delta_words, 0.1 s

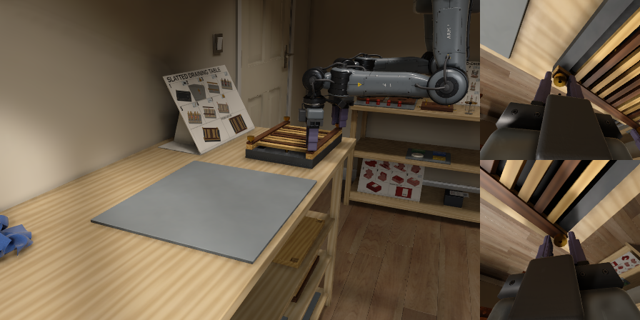R 382 390 1581, 0 100 0, -41 0 91, 33. L 229 391 1288, 0 100 0, 2 0 100, 33. Base. Camera 469, 0 32 95, 100 0 0

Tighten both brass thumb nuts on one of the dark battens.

R ccw 27 L away 1 ccw 27 B500500500
